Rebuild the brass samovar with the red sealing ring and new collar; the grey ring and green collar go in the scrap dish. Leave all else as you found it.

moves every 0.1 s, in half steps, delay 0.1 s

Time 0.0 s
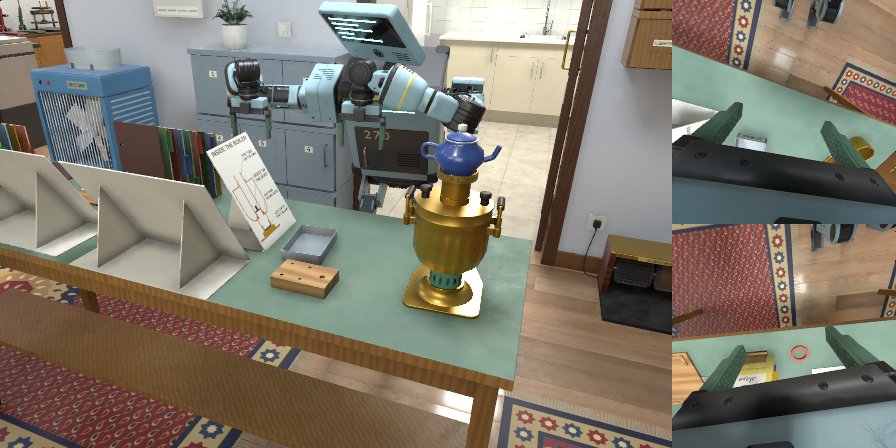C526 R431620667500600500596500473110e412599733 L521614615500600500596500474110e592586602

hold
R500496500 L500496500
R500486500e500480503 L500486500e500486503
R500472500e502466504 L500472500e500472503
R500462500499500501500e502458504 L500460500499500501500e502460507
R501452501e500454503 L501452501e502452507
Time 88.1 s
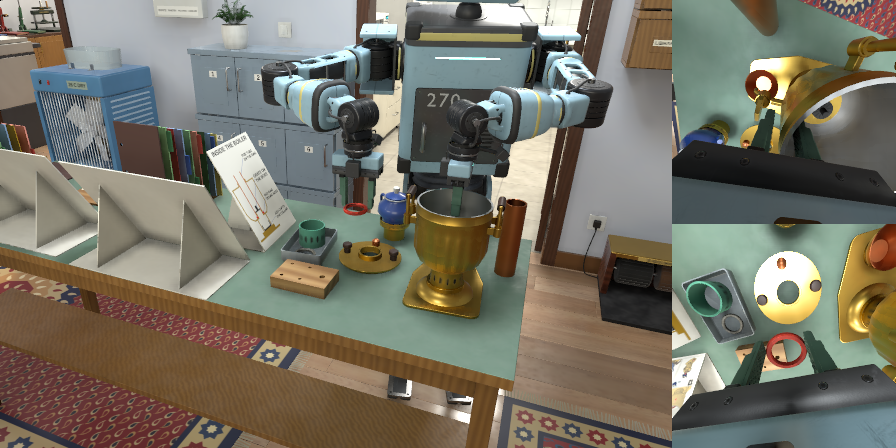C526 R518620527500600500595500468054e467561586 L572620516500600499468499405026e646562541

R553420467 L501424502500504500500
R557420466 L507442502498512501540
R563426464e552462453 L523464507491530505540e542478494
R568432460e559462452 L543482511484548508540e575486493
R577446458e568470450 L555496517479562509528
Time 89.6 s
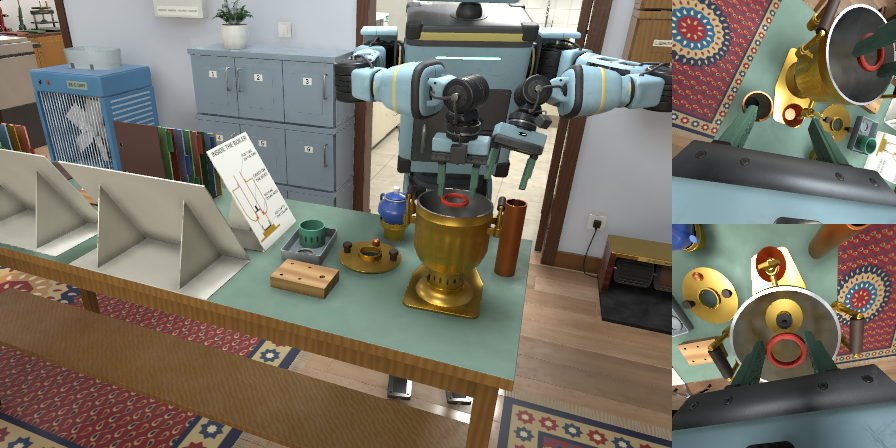C526 R568606501500600500595500468054e513555556 L602608525472588462405478521072e695556549

R498572501e501530502 L548530508460552486500
R500554500e503524500 L531530500471536490500
R500536500 L515526496485518494500
R498520501 L503518495495506497500
hold
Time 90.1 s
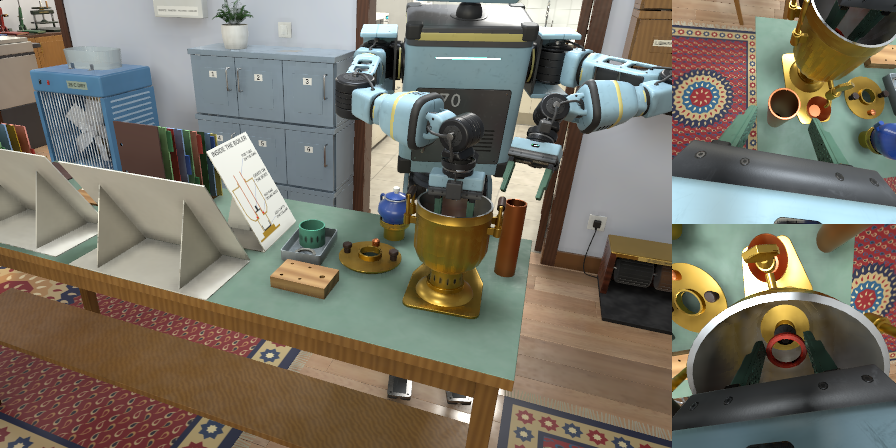C526 R568624501500600500595500468054e514563557 L612616527463579451420499559072e708560557

hold
R500500500 L501500502
hold
hold
R501512502 L492516491
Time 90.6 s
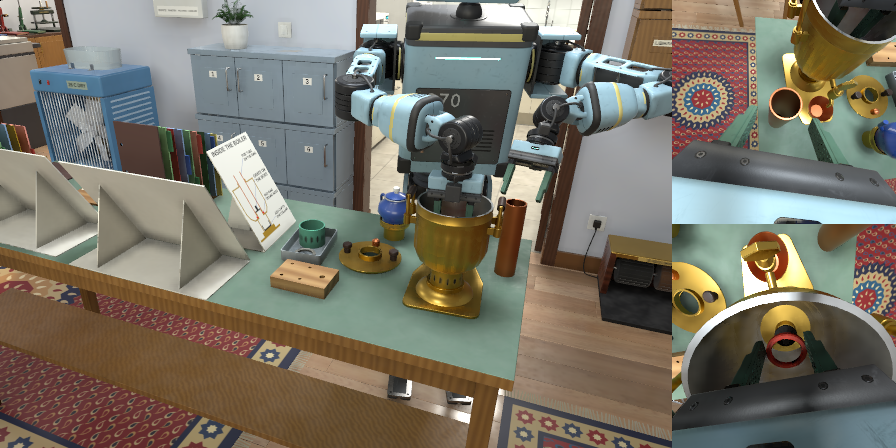C526 R568625501500600500595500468054e513564557 L612617526463579451420500560072e708560557

R504524505 L485532479
R504530505 L481540474
R501528502 L480536475
R500524500 L485530481
R500518500 L490522488
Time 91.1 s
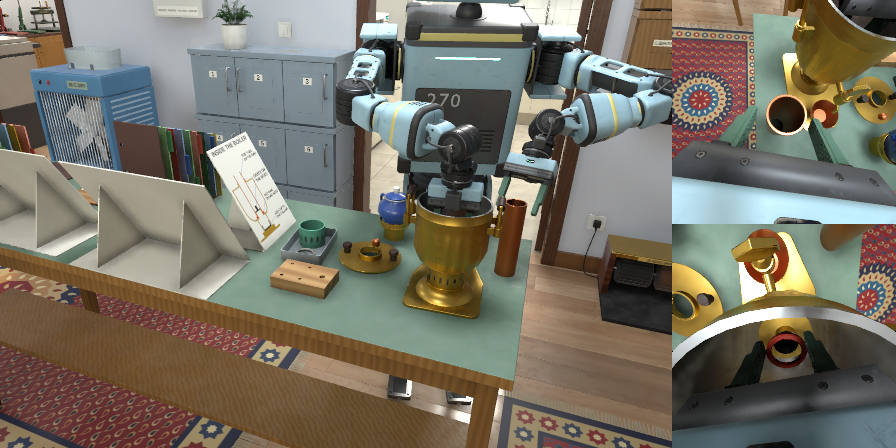C526 R569630502500600500595500468054e514567557 L608624521463579451420500560072e704564555

R500508500 L495510494
hold
hold
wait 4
L502500499
hold
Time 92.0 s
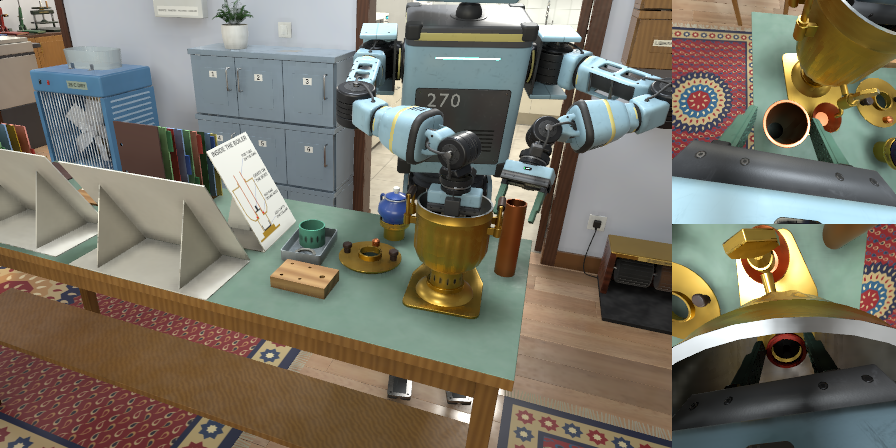C526 R569633502501600500595499468054e514568557 L607627520463579451420500560072e702566554

hold
hold
R500502500
R500508500
R500512500501500502500
R500512500
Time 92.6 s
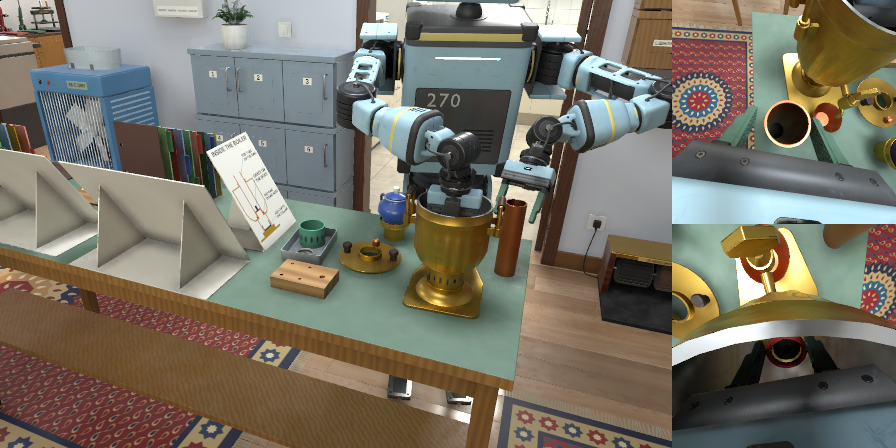C526 R569634502500600500595500468054e514569557 L607627519463579451420500560072e702566554

R500510500
R500512500
R500512500
R500512500
R500510500
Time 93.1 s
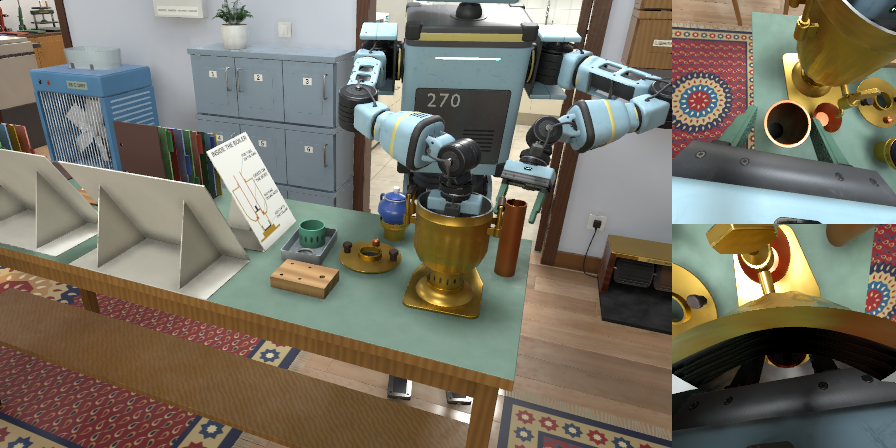C526 R569637502500600500595500468054e516570558 L607627519463579451420500560072e702566554

R500510500
R500510500
R498512501
R498512501
R500510500
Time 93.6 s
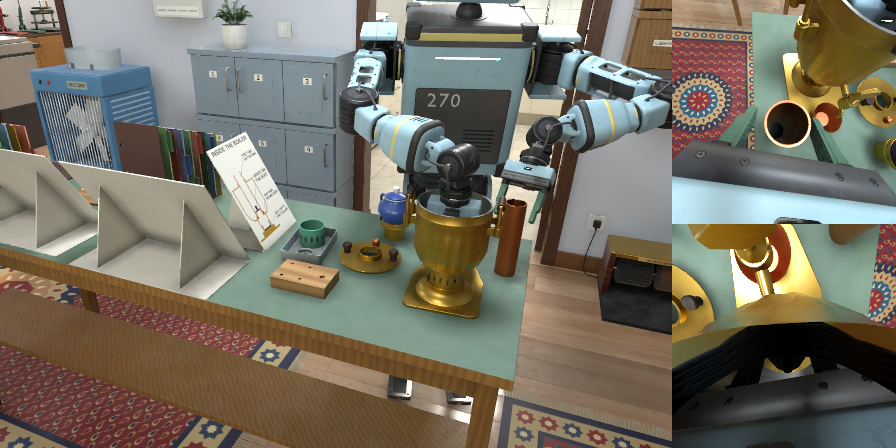C526 R569640502500600500595500468054e516572558 L607627519463579451420500560072e702566554

R500508500
hold
R500500500
hold
hold
hold
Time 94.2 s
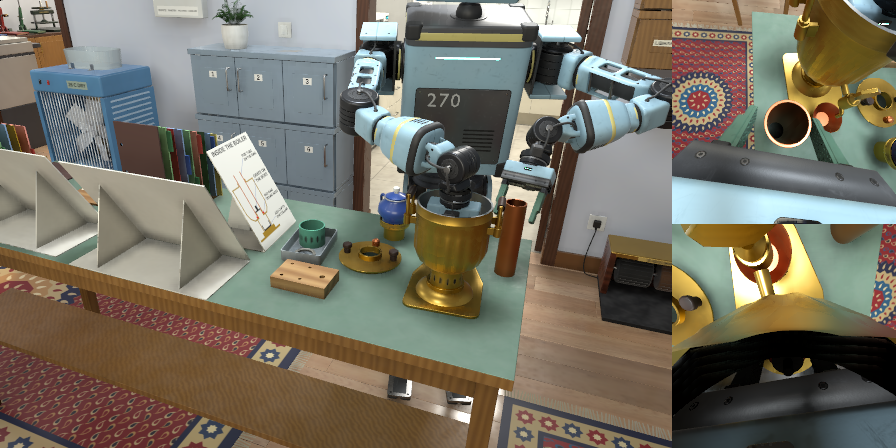C526 R569641502500600500595500468054e516573558 L607627519463579451420500560072e702566554

hold
hold
R500500500500500500514 L500500500500500500460
R500500500500500500512 L500500500500500500460
L500500500500500500460
L500500500500500500460
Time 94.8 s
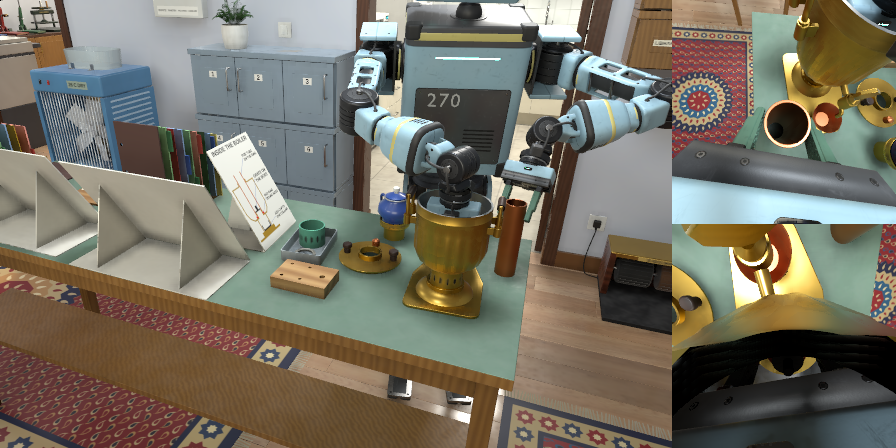C526 R569641502500600500595500468066e516573558 L607627520463579451420500560049e702566554

L500500500500500500490
L500500500500500500490
R500490500 L500492500500500500490
R500468500 L500472500
R500440500 L498446501500498500500
R500416500 L495430512498494501500
R500400500 L491418523498492501500
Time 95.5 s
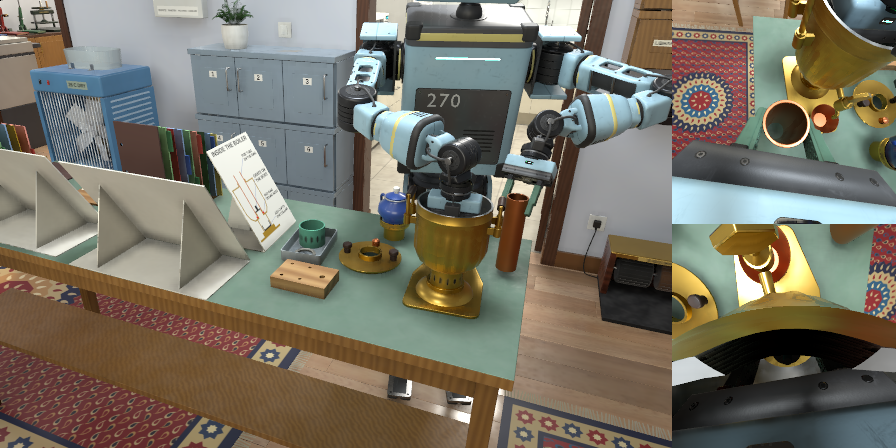C526 R569634502500600500595500468066e515569557 L607621519464579451419500559049e702563554

R502394499e491444495 L484406528500488500500
R502396499e495442497 L477400526500484500500
R500406500e499450498 L469400522498482501500
R492416506500496500510e490458503 L464398516498482501500
R475432520500488500500e466468509 L459400507500482500500
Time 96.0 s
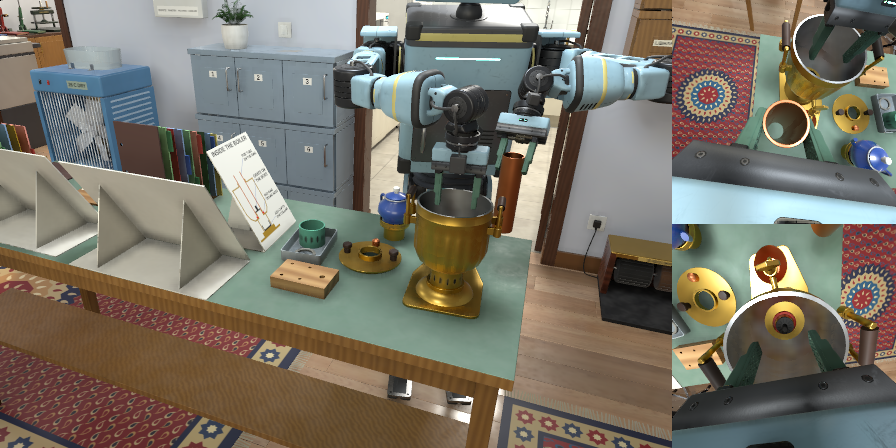C526 R569607502500600500595500468066e513555556 L602597526470579446413500549049e696550549

R455450537500482500500e440478518 L454402494500482500500
R435476553502478499500e416492530 L446406482498480501500
R423502563502474499500e405506542 L440414471498480501500
R424528565500472500500e407518547 L437424458498482501500
R428550561500472500500 L437436445498482501500
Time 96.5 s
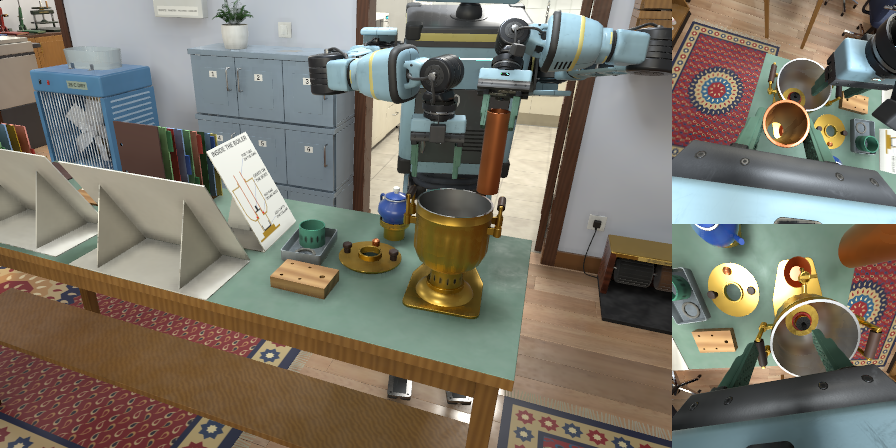C526 R555596512500600500599500485076e495551562 L590572523480579442405500533049e677534544

R435566556500470500500 L437450433498482501500
R441574551500470500500 L436462425498482501500
R446580547501470502500 L438478421498484501500
R449586542501470502500 L445496426498488501500
R455590537500470500500e463532540 L458516436498490501500
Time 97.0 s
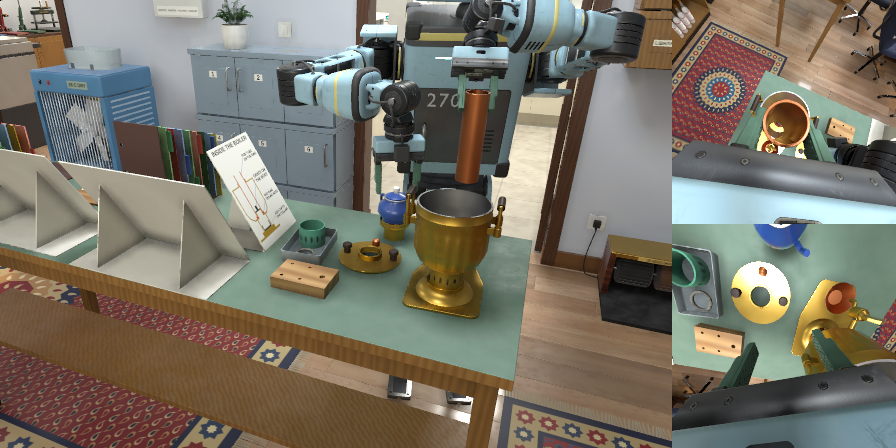C526 R538614526500600500599500512076e476560575 L572561505490579440401500516049e654529543

R463594533500472500500e471532537 L473538455
R469596528500474500500e480534529 L489560478
R473594524500476500500 L498578494
R481584518500480500500 L503596500e504542489
R488568510500486500500 L501596502
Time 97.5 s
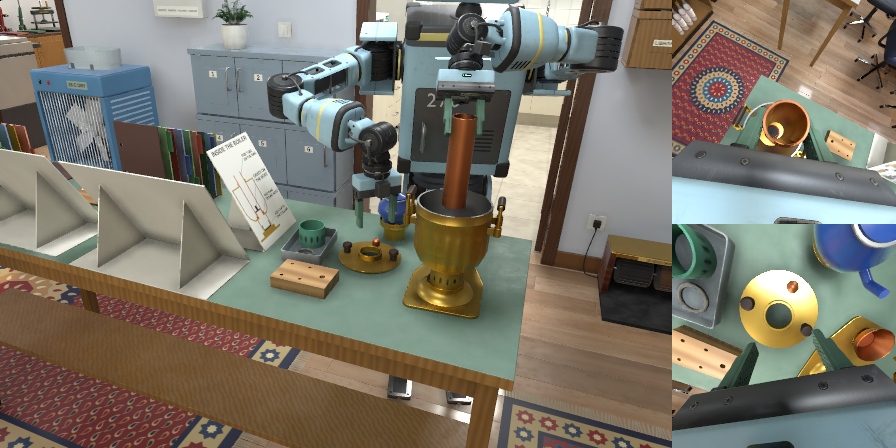C526 R528639534500600500593500538076e469570585 L566573495492579439401500512049e646536542

R494552505500492500500 L501588502
R498534501 L501572502
R501516502 L501550502
R500504500498500501500 L501530502
L500512503
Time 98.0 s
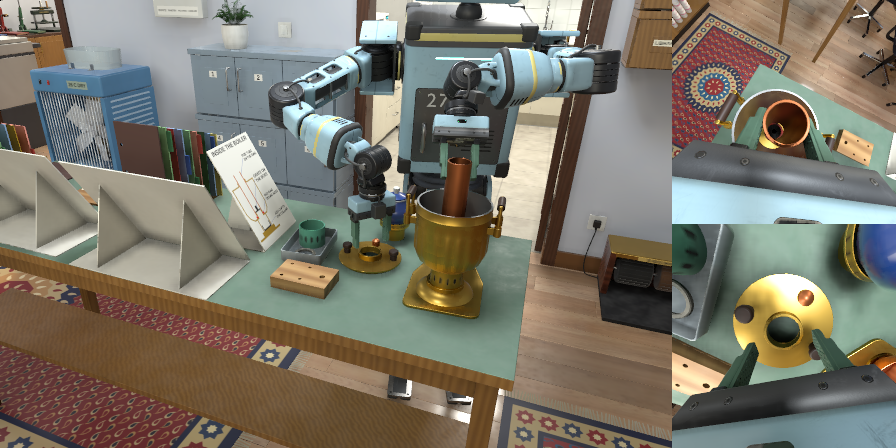C526 R526652536500600500590500544076e470575586 L566594495492579439401500512048e647546540

L500502500
L500498500
hold
hold
R500504500 L503500503
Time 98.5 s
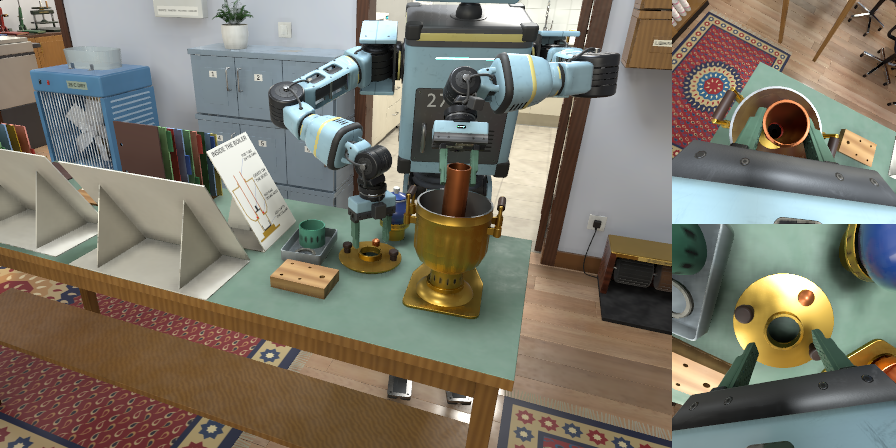C526 R526652536500600500590500544076e470575586 L566596495492579439401500512049e646547540

R500510500 L504504505
R500512500 L503506503
R500512500 L501504502500498500500
R500512500 L500504500
R501512502 L500506500
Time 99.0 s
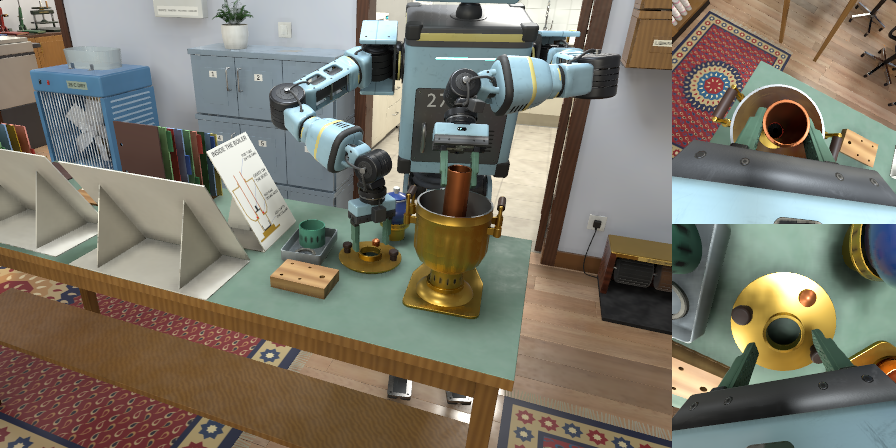C526 R526654535500600500590500544076e470576586 L567598495493579439401500511049e647548540

R500510500 L500506500
R500510500 L501506502
R500512500 L500508503
R498512501 L500508503
R498512501 L500508500
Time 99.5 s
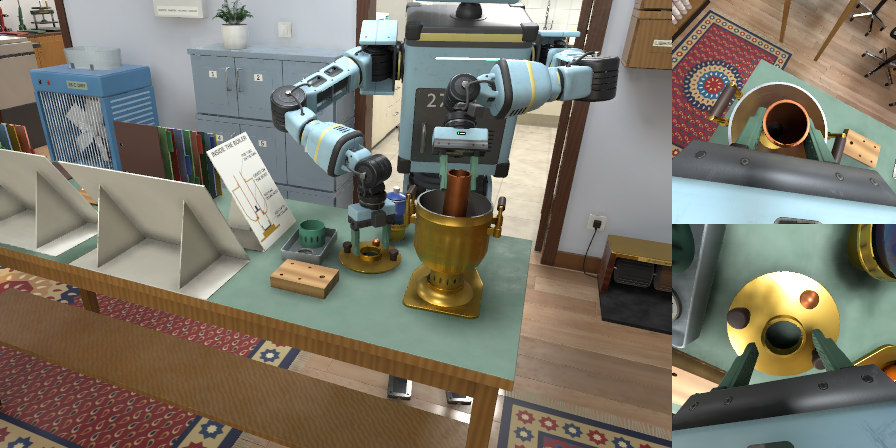C526 R526657535500600500590500544076e471578585 L567600495493579439401500511049e647549540

R500512500 L500506500
R501512502 L500508500
R500508500 L498506501
R500504500 L500508503
L501506502
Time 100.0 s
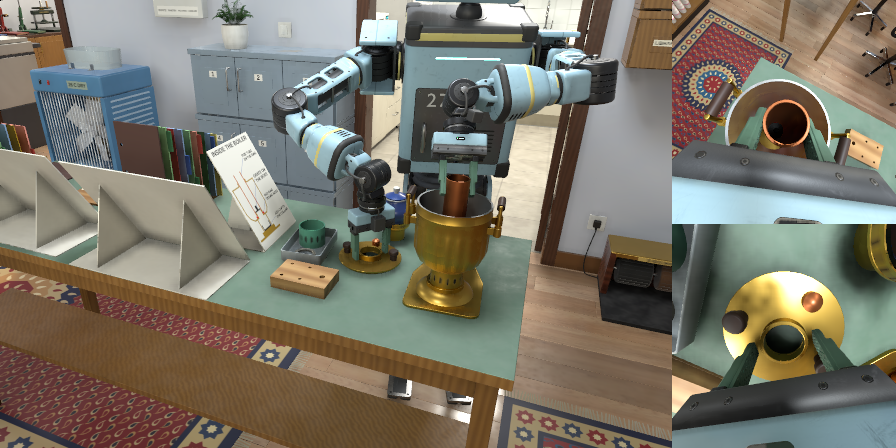C526 R526660535500600500590500544076e472579585 L566603495493579439401500511049e646551540

hold
hold
R500500500500500500460 L500504500500500500523
R500500500500500500460
R500500500500500500460
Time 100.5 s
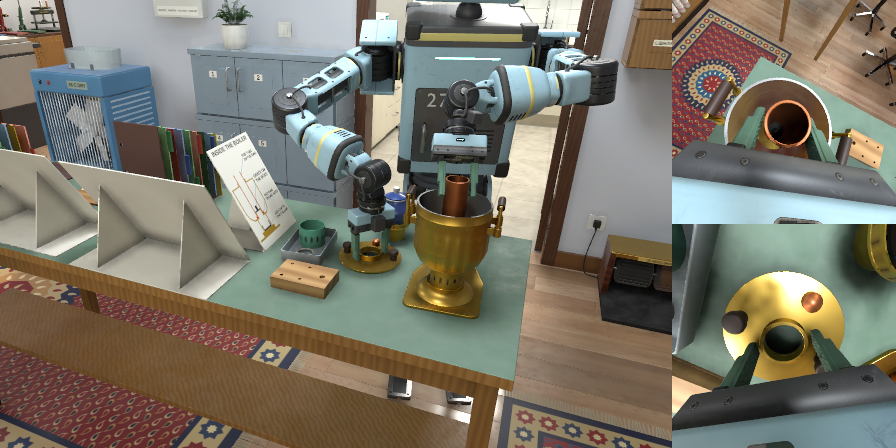C526 R526660536500600500590500544066e472579585 L566604495492579439401499511060e647551540

R500498500500500500460
R500498500500500500490
R500498500500500500490 L500498500
R500490500500500500490 L501492504
R500468500 L502476519
R502438499e489466499 L505456535
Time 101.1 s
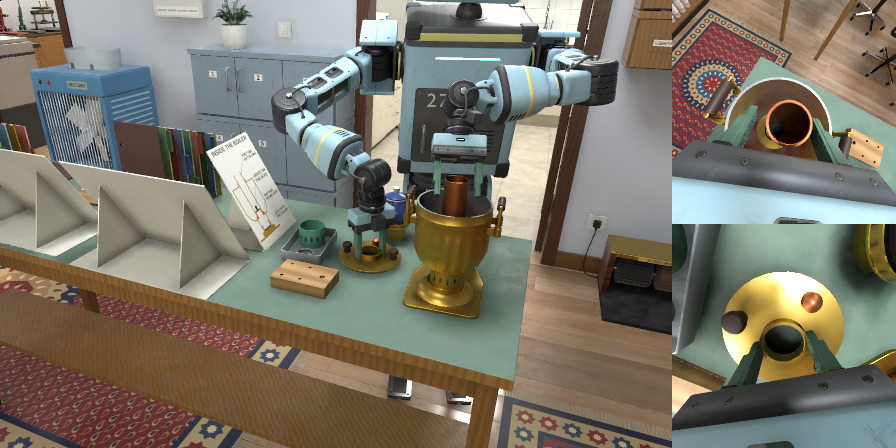C526 R526659536500600500590500544060e472579586 L567603496493579439401500511072e647551540

R504410499 L507442546500502500500
R507396502 L512446552500506500530
R512392505 L522468559500512503500e541474500
R516394507 L536498563497518505500
R521394506 L544528567495522507500
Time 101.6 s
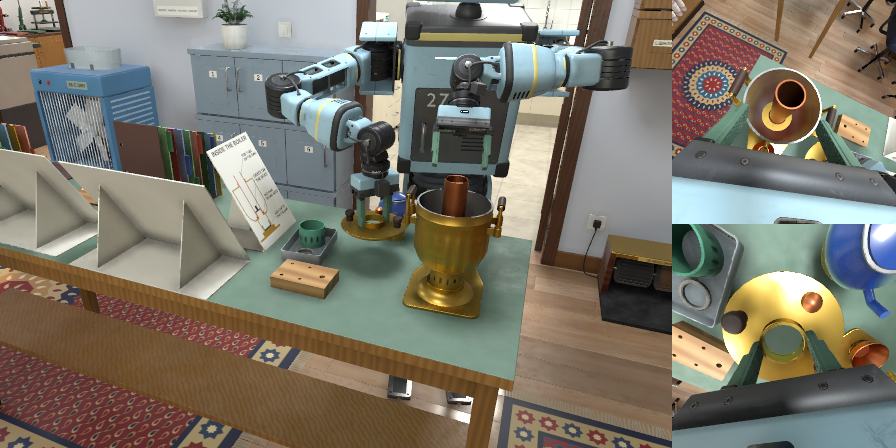C526 R528635537499600500590501544060e468569586 L570591510487578439402498518101e653544540

R526396507502500499500e503456487 L547550570495526507500
R532394505e509452482 L541560570494528508500
R537396501e517454476 L536568569492530509500
R543400496e524456470 L527570568490530510500
R550406488e534458462 L521574570490530510500
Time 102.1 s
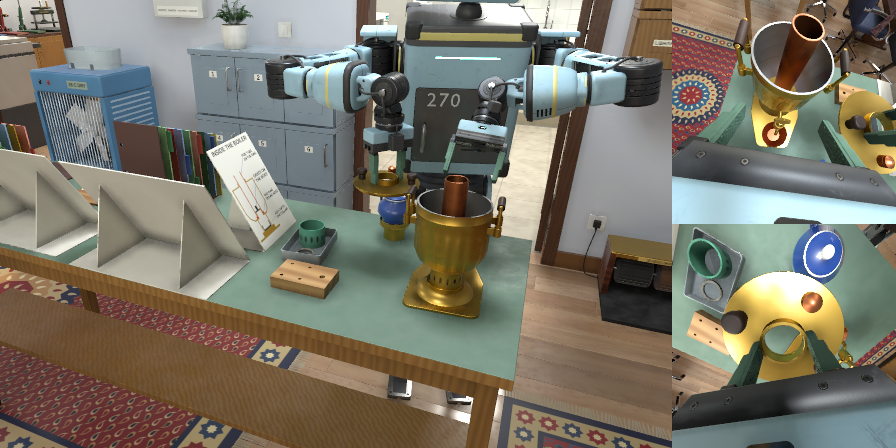C526 R535607538500600500590500544060e470557582 L581606529466572440410493543102e672552541

R555410476e544458456 L511574571488530510500
R561420463e556460452 L503574573488532510500
R564432448e568464450 L494572575486532511500
R562448434499500498500e573470451 L484570575486530511500
R559466421e580478453 L474568576485528513500
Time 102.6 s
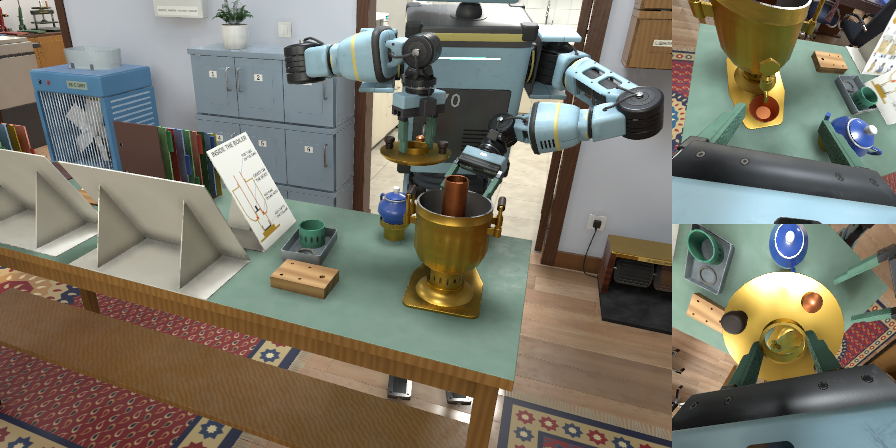C526 R551586529499600500590500544060e483546570 L582626548442560445427491567102e680570545

R556480413e584486454 L463566574483528511500
R549492408e586490460 L453560572483526511500
R540506410e584498467 L443556570483524511500
R531510421e578500475 L433548563485522513500
R521514437e563504482 L429544553486520511500
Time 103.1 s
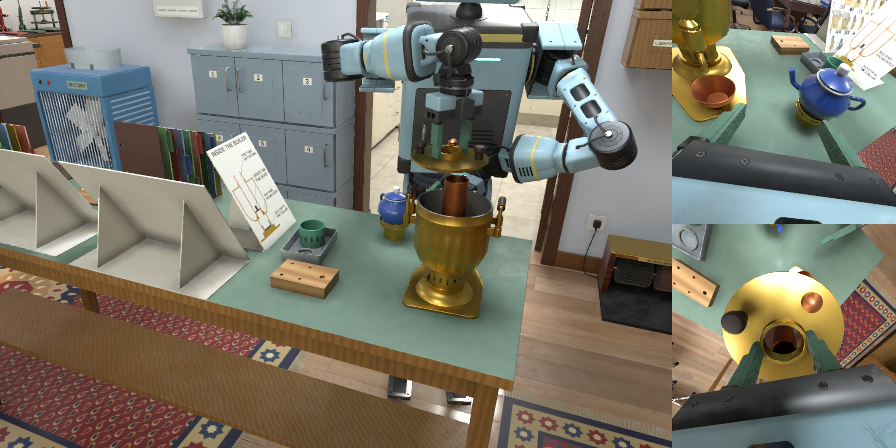C526 R565583506500600501590500544060e506543559 L570642568424545453446496584102e672591550

R513516456e544506490 L432536540489516509500
R504512473 L442526527491512505500
R501504489 L456516513
L473512502
R500500500 L487504500
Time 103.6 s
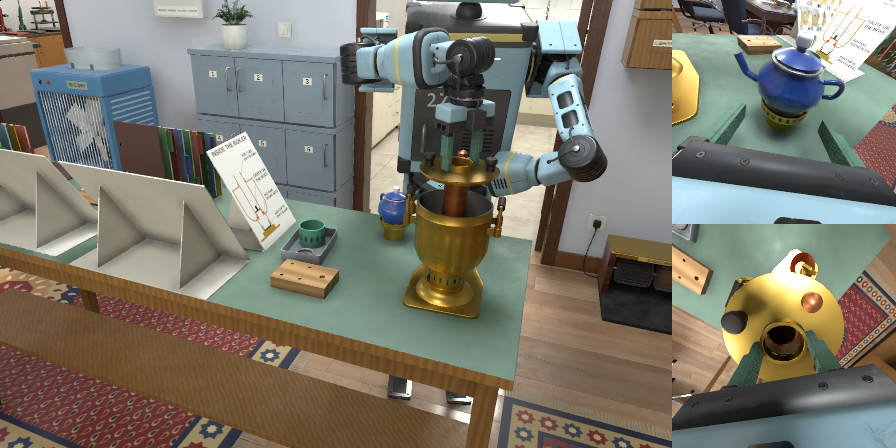C526 R568586498500600500590500544060e517544556 L554650575417537458455500589102e658601555

L497500500
hold
hold
R498498501
R497502500
R497506500
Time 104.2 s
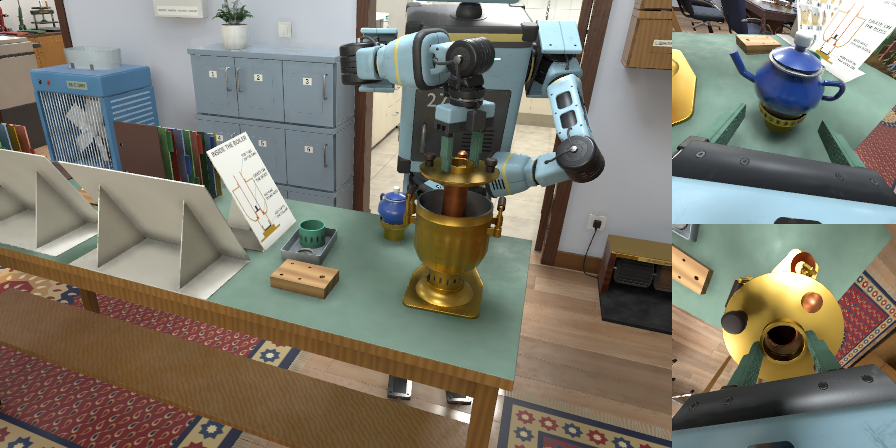C526 R568586498500600500590500544060e517544556 L553650575417538459455500589102e657602555

R497508500
R498508501
R500508500
R500506500
R501506502
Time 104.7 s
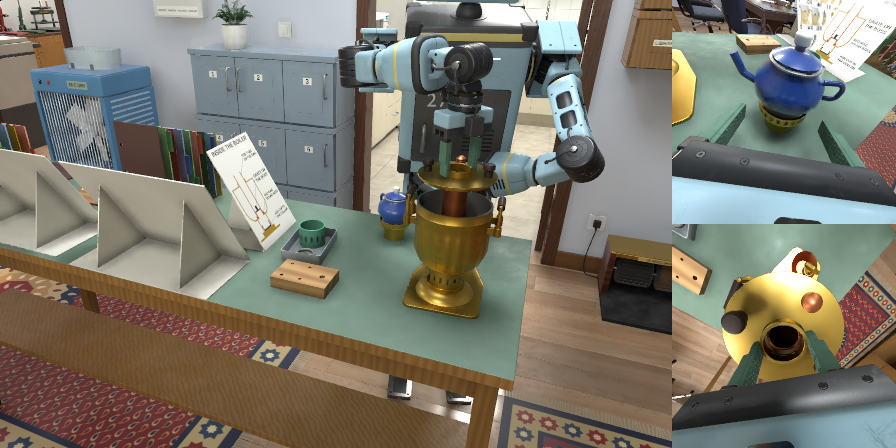C526 R567589498500600500590500544060e516545556 L553650575417538459455500589102e657602555

R501506502
hold
hold
hold
R500514503 L484506493
R500534503 L468512483
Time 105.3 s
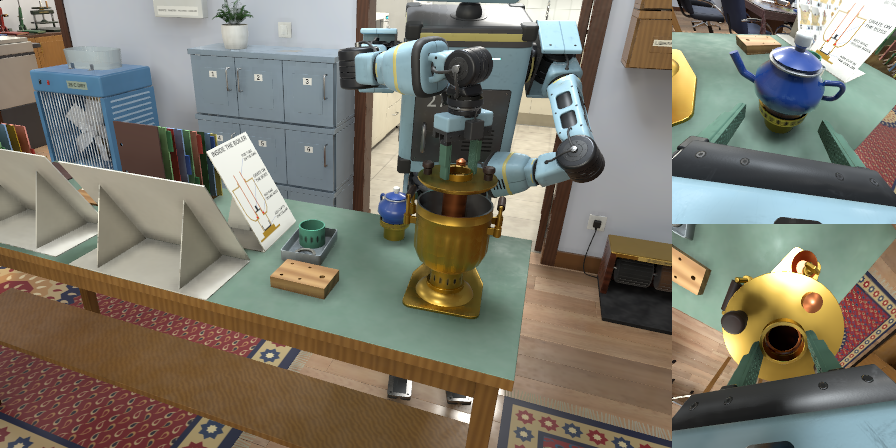C526 R567591498500600500590500544060e516546556 L553650575417538459455500589102e657602555

R498544501 L457516479
R498540501 L457518479
R500530503 L466514484
R501522502 L477510488
R501516502 L488506495
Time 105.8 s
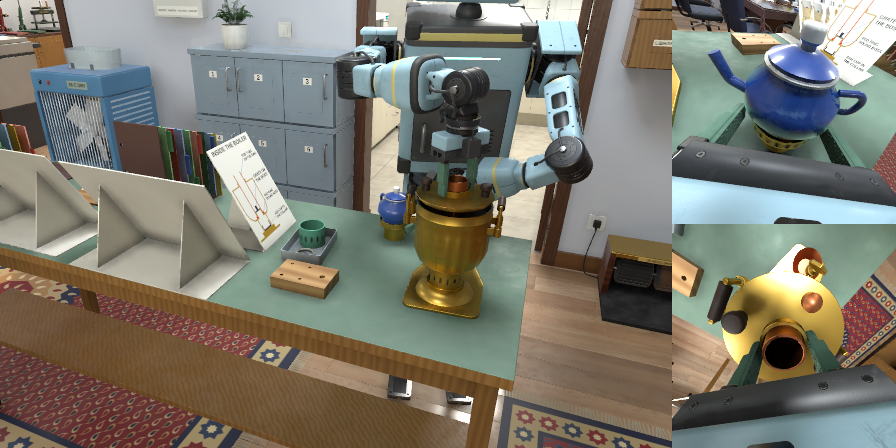C526 R567601498500600500590500544060e515552556 L543654570417538458455500589102e650603556

R501514502
R500508500
hold
hold
R498500501500500500516 L500500500500500500460
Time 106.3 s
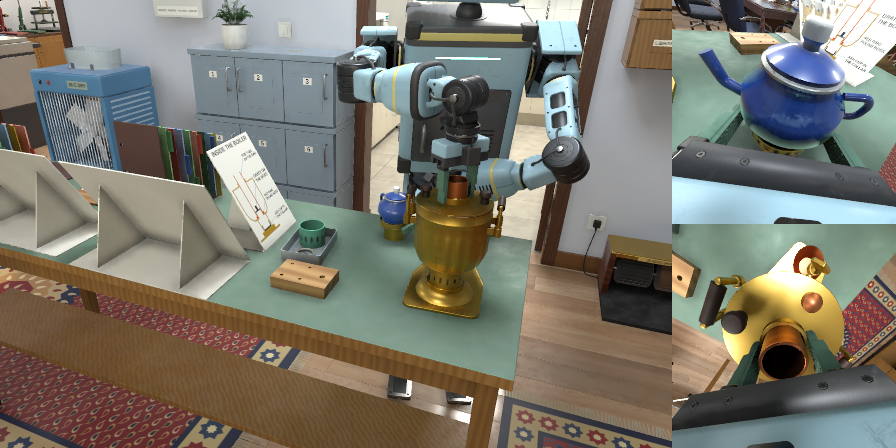C526 R568604498500600500590500544060e515554556 L542655569417538459455500589102e649603556

L500500500500500500460
L500500500500500500460
L500500500500500500460
L500500500500500500490
L500500500500500500490
R500496500 L500496500500500500490
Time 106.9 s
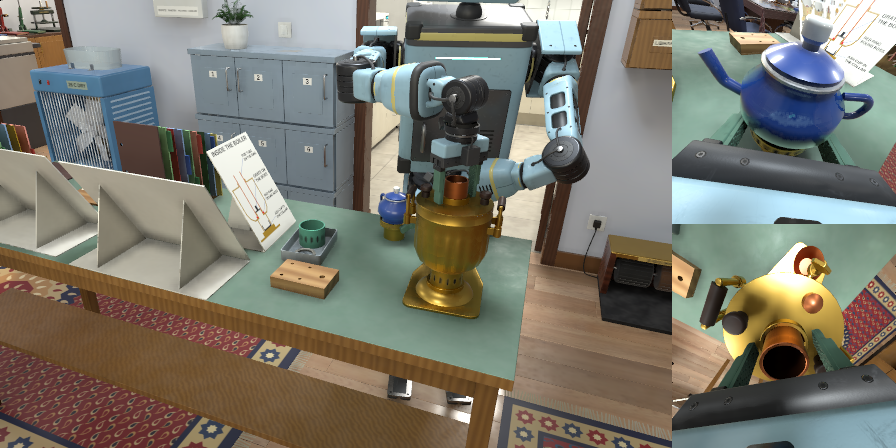C526 R567604498500600500590500544076e515554556 L542655569417538459455500589083e649603556

R502474499e502480499 L500474500e497482487
R502448499e503466500 L500444497500498500500e498468478
R501432502e506462501 L501412489498492501500e497460474
R497430500e504464502 L506394479500484503500e497458474
R477434493e495466504 L509390467500480503500e498456476
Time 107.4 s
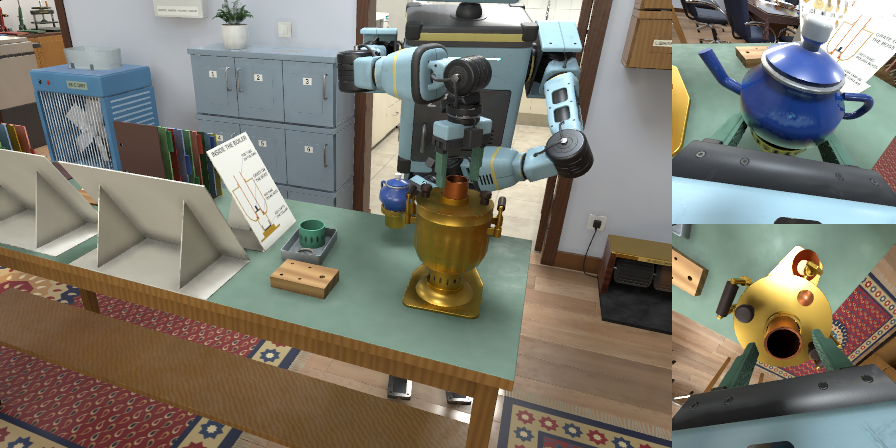C526 R567593498500600500590500544076e515548556 L542642568419538455451500587083e648597552

R450442486 L512392454498478501500
R422452481 L516396443498476501500
R406460476 L518402436500474500500
R399466474 L520406430498472501500
R400468476 L520408427498472501500
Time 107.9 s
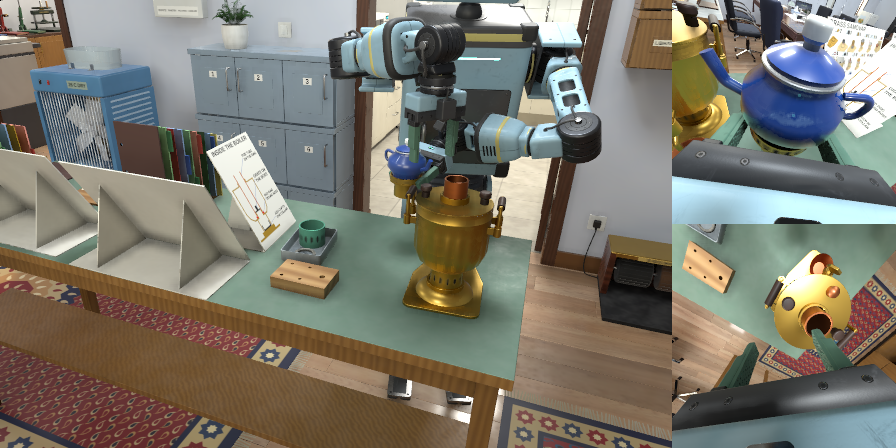C526 R550579494500600500590500544076e510541558 L547615554431538439434500575083e649585546

R410472478 L525412423498474501500
R425476481 L527416419498474501500
R447484486498500501500 L528422415498472501500
R467488491 L527428413498474501500
R482492497 L529432409498474501500
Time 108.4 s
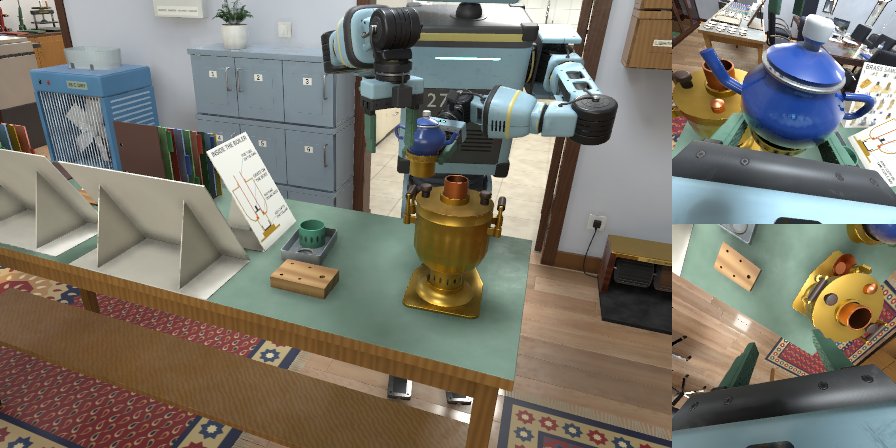C526 R530573488500600500590500544076e506538560 L554593532448538423417500556083e652573542

L531438405498474501500
L532448404500476500500
L534460403500478500500
L532476412498482501500
L526490424498486501500
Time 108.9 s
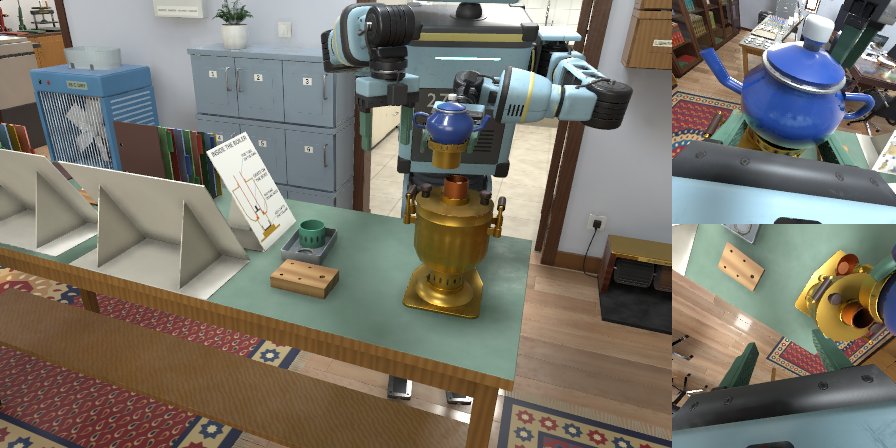C526 R528572488500600500590500544076e506537560 L562580506467538414407500536083e656564540

L518506449
R500500500 L510512471
L505510491
L502502499
hold
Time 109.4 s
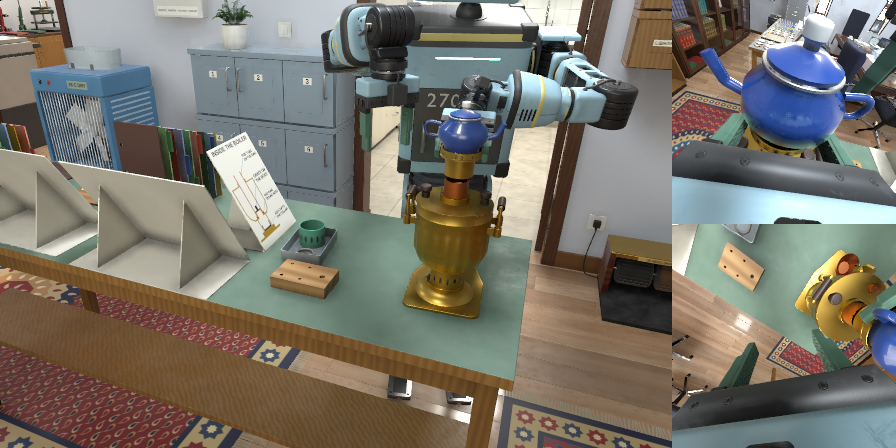C526 R528572488500600500590500544076e506537560 L566581496470538412405500532083e659564540

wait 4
R501502502
hold
hold
hold
L500500500
L499504498
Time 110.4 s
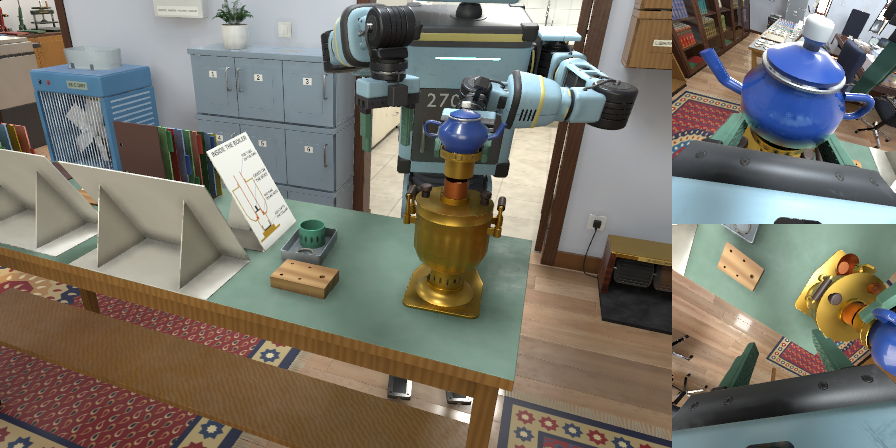C526 R529572488500600500590500544076e506538560 L566582496470538412405500532083e659564540

L497508500
L498508501498500501500
L500508503
L501508502
L500508500
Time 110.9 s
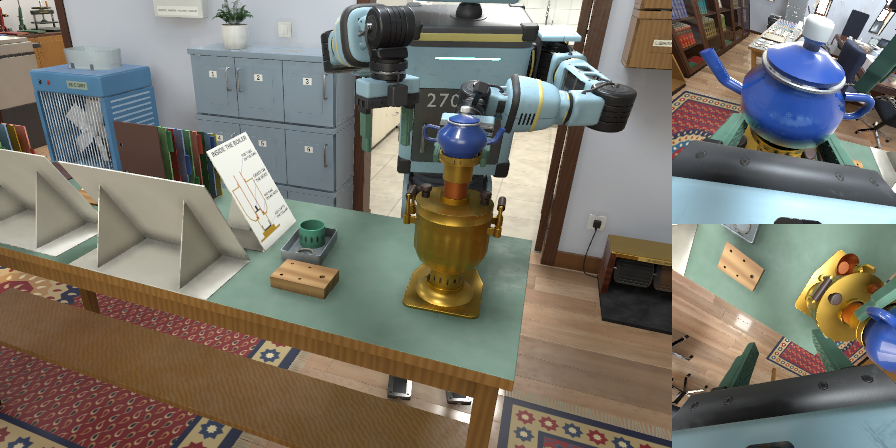C526 R529572488500600500590500544076e506538560 L565584496470537412405500532083e659565540

L500510500
L500510500
L501508502
L501508502
L500508503
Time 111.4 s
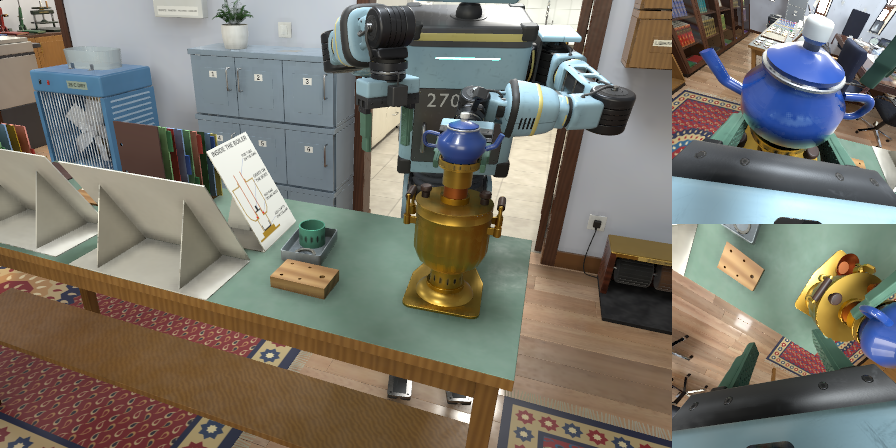C526 R529572488500600500590500544076e506538560 L565587496470537412405500532083e659567540

L500508500
L500508500
L500510500
L500510500e497498500
L501508502
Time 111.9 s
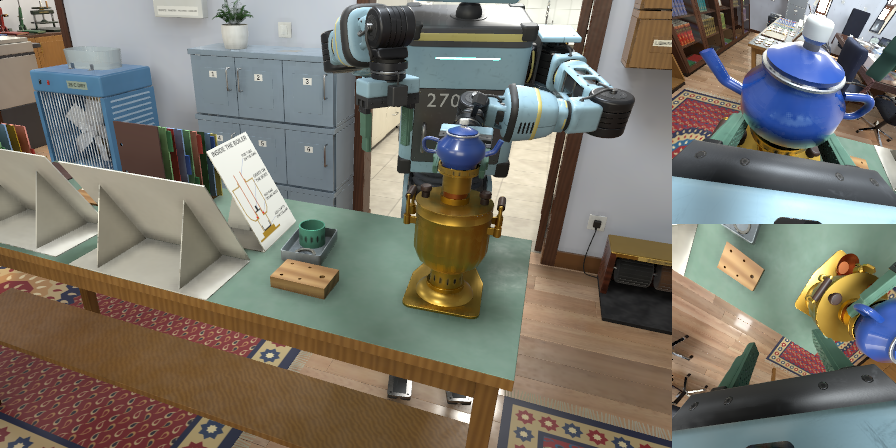C526 R529572488500600500590500544076e506538560 L565590496470538412405500532083e659569541

L501506502
L501510502
L500510500
L498506501
L498502501
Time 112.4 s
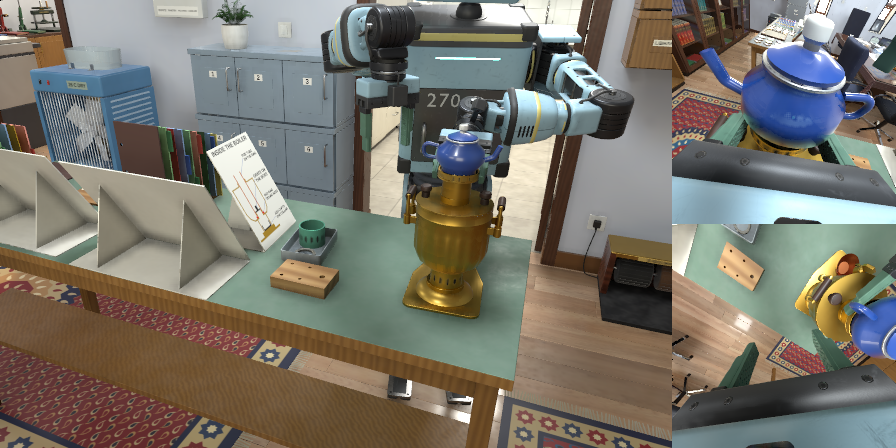C526 R529572488500600500590500544076e506538560 L565593496470537412405500532083e659569541

hold
L500498500
hold
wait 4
L498500501500500500518
hold
